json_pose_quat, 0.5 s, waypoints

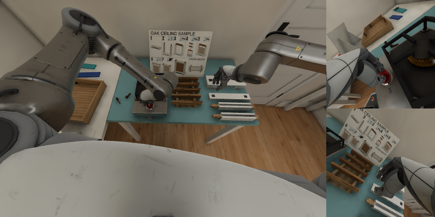R 536 -201 214, 0 0 -100, 99 14 0, 26, tips 15 29 134, 26 72 136, 7 72 135, -11 43 71. L 442 155 85, 1 0 -100, 18 -98 0, 8, tips 17 -38 133, 25 -62 135, 7 -63 134, -11 -47 60. Base. Head 10 62. Camera 118 10 663, 46 8 -88, 18 -98 0
{"right": {"position": [0.536, -0.201, 0.214], "rotation": [0.001, -0.656, -0.755, -0.002], "gripper": 0.026, "thumb": [0.015, 0.029, 0.134], "index": [0.026, 0.072, 0.136], "middle": [0.007, 0.072, 0.135], "ring": [-0.011, 0.043, 0.071]}, "left": {"position": [0.442, 0.155, 0.085], "rotation": [0.001, -0.996, -0.092, -0.003], "gripper": 0.008, "thumb": [0.017, -0.038, 0.133], "index": [0.025, -0.062, 0.135], "middle": [0.007, -0.063, 0.134], "ring": [-0.011, -0.047, 0.060]}, "base": [0.000, 0.000, 0.000], "head": [0.176, 1.082]}

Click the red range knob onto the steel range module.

{"right": {"position": [0.536, -0.201, 0.213], "rotation": [0.000, -0.656, -0.755, -0.001], "index": [0.027, 0.072, 0.136], "middle": [0.007, 0.073, 0.135]}, "left": {"position": [0.442, 0.156, 0.073], "rotation": [0.000, -0.996, -0.093, -0.001], "gripper": 0.000, "thumb": [0.020, -0.070, 0.119], "index": [0.022, -0.046, 0.129], "middle": [0.005, -0.049, 0.128]}, "head": [0.178, 1.081]}
